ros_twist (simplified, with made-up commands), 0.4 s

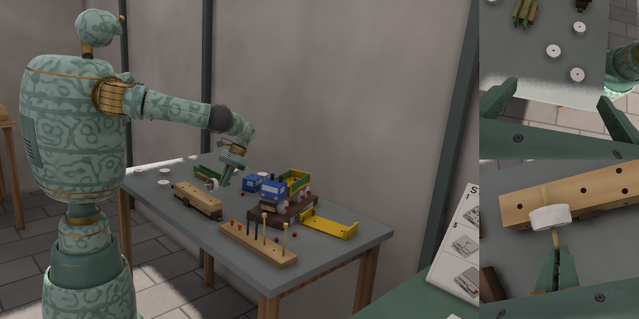R 442 -280 89, -48 0 -88, 0 100 0, 5. L 399 322 225, 0 -64 -77, -100 0 0, 110. Base. Camera -445 -1438 658, 61 73 -31, 78 -63 4

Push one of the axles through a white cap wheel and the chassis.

right_twist: {linear: {x: 0.063, y: 0.001, z: -0.055}, angular: {x: 0.01, y: -0.17, z: -0.01}}
right_gripper: {position: 0.000}
left_twist: {linear: {x: 0.000, y: 0.000, z: 0.000}, angular: {x: 0.00, y: 0.00, z: 0.00}}
left_gripper: {position: 0.110}
cmd_vel: {linear: {x: 0.000, y: 0.000}, angular: {z: 0.000}}
